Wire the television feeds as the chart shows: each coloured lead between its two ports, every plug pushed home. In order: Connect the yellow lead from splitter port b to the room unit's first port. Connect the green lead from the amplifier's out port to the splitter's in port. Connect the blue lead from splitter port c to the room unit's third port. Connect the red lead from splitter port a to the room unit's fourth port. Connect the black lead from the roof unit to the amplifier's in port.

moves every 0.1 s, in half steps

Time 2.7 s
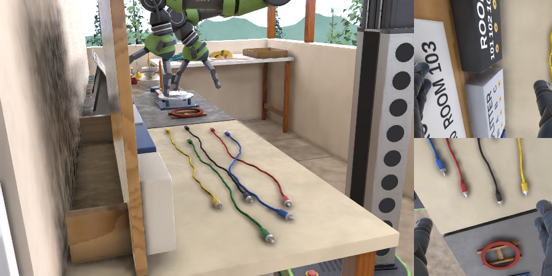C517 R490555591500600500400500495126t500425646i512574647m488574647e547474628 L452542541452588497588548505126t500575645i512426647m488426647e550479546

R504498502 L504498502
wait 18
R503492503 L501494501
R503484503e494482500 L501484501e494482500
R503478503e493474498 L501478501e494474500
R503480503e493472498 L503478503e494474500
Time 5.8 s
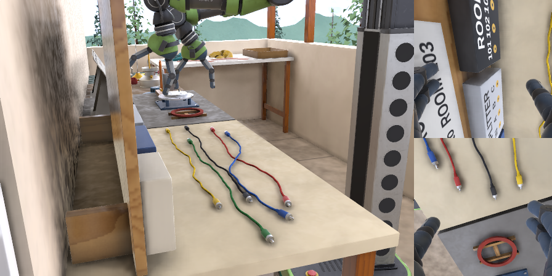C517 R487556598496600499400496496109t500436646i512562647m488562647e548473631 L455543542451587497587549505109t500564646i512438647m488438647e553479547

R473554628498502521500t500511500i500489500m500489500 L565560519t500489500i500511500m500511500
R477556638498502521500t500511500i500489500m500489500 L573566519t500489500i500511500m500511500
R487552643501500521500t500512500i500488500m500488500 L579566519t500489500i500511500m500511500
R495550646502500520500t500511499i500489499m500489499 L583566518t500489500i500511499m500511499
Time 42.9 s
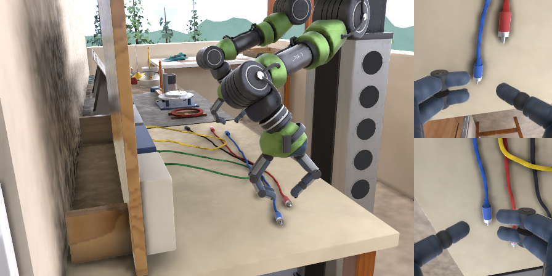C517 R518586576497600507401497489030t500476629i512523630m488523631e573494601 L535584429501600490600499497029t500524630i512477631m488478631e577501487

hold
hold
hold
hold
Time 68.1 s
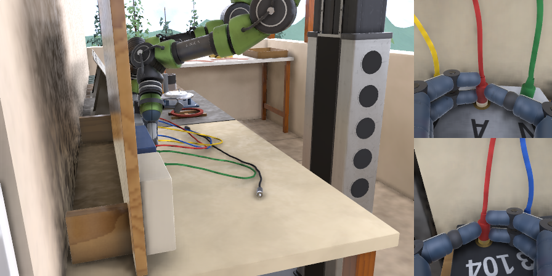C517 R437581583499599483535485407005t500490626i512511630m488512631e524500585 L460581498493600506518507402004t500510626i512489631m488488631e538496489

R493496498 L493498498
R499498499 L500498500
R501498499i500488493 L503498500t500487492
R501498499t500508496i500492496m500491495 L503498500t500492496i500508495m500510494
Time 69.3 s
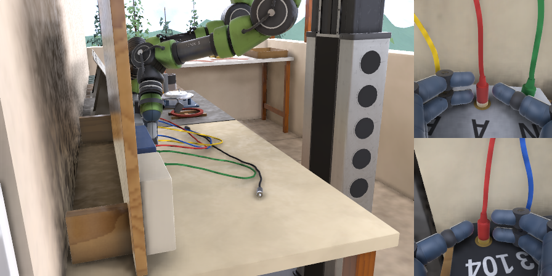C517 R437581583499599483535485407020t500481630i512518631m488518631e526501585 L460581498492599506518508402020t500519629i512482630m488482630e540497488

R515474507 L518474502
R525468509 L527470502
R534468512501502501500 L537468504500498500500
R552468522503514500500 L561468503500490500500
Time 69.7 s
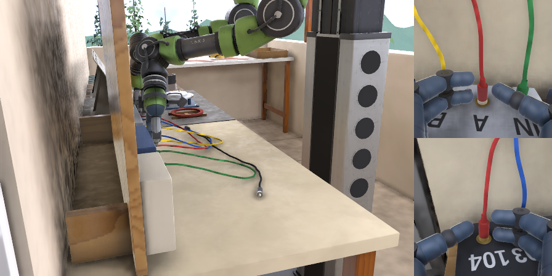C517 R439577584499599483535485407020t500481630i512518631m488518631e530501585 L464577499492599506519508402019t500518629i512482630m488482630e545498488

R570468536503526500500t500498500i500503500m500502500 L585466502500478500500t500503500i500497500m500497500
R581472547504540499500 L603472498499468499500
R582478552504548499500t500496500i500504500m500504500 L610478494499460499500t500504500i500496500m500496500
R579488554506552497500 L608488488500458500500
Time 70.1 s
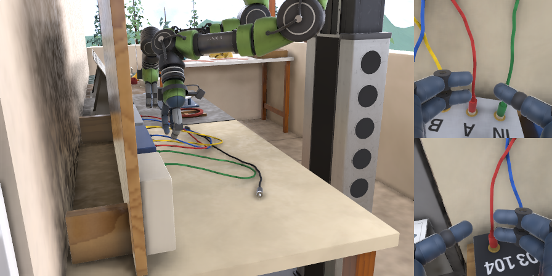C517 R450573590496599486519486403024t500479630i512520631m488520631e541501586 L477573499491600505532507405024t500521630i512480630m488480630e557501484

R574496554506554497500t500497500i500503500m500503500 L605496486501460504500t500503500i500497500m500497500
R569502555507554496500m500502500 L602502483503462509500
R567504555509554497500 L602506483505462511500
R564508555509554497500 L600510480508460512500
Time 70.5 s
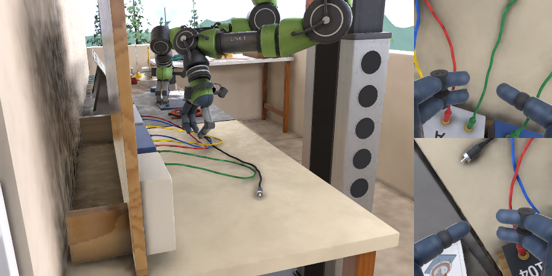C517 R461573599494599490490489401030t500476630i512523631m488523631e547501586 L493573497487599503551510414030t500524630i512477631m488477630e571501479

R562510554507554499500 L600512480507458510500
R560514554506554497500 L595514478507456507500
R558516552506554497500 L591516480507456504500
R555520552507554496500 L587518481506454503500
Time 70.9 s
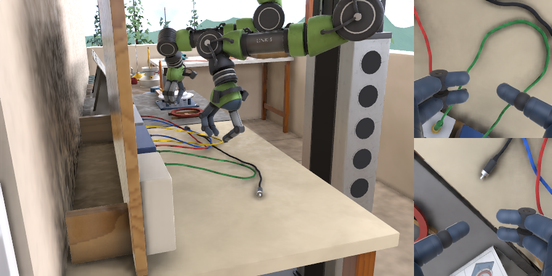C517 R470575607493600495462493408030t500476630i512523631m488523631e551501585 L507575494481598503568516428030t500524630i512477631m488477630e584500474

R554520551507554496500 L584520481504452499500
R550522549509554497500 L581522481503452497500
R547524546507554499500 L578524481503452494500
R543526545507554499500 L574524482502450493500
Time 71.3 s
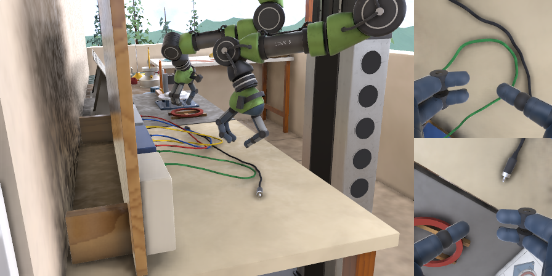C517 R478578615493600501437496422030t500476630i512523631m488523631e552501584 L520578491481598500584516448030t500524630i512477631m488477630e593498471

R540526542506554497500 L570526483500450492500
R536526538506554497500 L561528486499450490500
R530528532506554497500 L551528487499452487500
R523526525506546497500 L538526491499460490500
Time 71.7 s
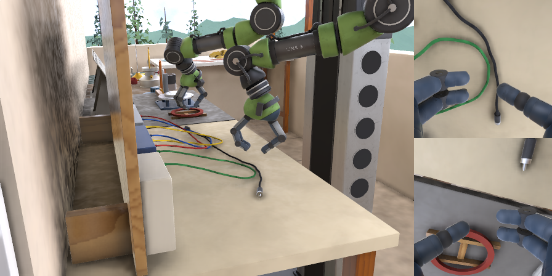C517 R483583621495600505418499443030t500476630i512523631m488523631e549501583 L529582488486599496595512472030t500524630i512477631m488477630e598496470

R515522516506538497500 L526522495499468490500
L514514498500480494500
hold
hold
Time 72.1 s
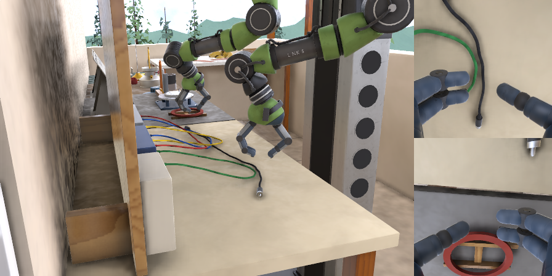C517 R485585624497600508410501457030t500476630i512523631m488523631e547501584 L533585488491599494599508486030t500524630i512477631m488477630e598496472

R503500500500502500500 L501500499500498500500
hold
hold
B501501500
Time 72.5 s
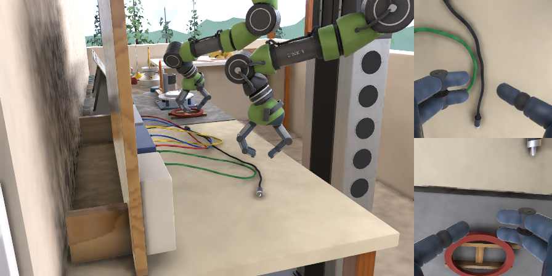C517 R485585624497600508409501458030t500476630i512523631m488523631e547501584 L533585487491599494599508487030t500524630i512477631m488477630e598497472

B504509500
B509523500
B515537500
B519546500
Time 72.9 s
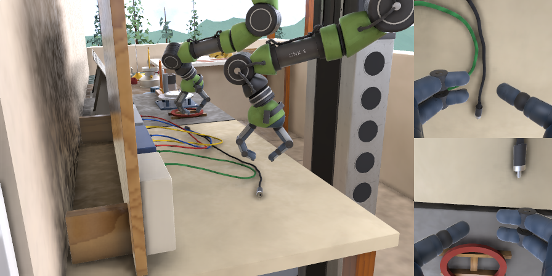C517 R484586614497600508409500458030t500476630i512523631m488523631e546501575 L532585477491599493599508486030t500524630i512477631m488477630e597496463

B519549500
B517544500
B512531501
B506515500
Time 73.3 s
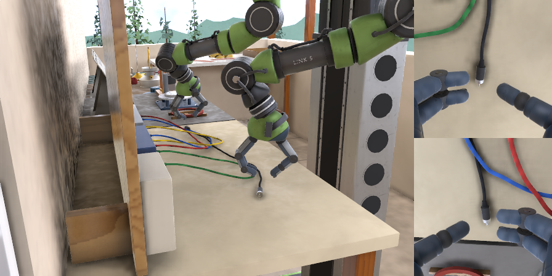C517 R482585593497600509409502458030t500476630i512523631m488523631e544501556 L529586457491599495599508487030t500524630i512477631m488477630e595497444

hold
hold
hold
hold
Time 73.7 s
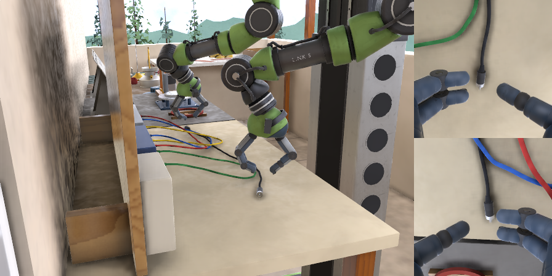C517 R482586597497600508409501458030t500476630i512523631m488523631e544501555 L530585460491599493599508486030t500524630i512477631m488477630e594497443

hold
L500502492
hold
hold
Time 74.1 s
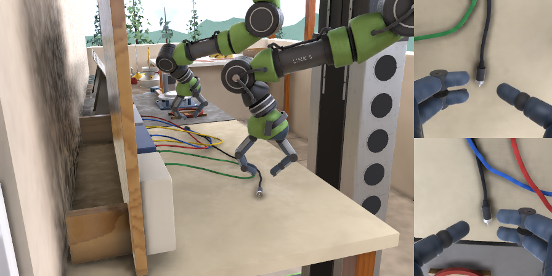C517 R482585594497600509409501458030t500476630i512523631m488523631e544501555 L530585458491599494599508487030t500524630i512477631m488477630e595497443

hold
hold
hold
hold
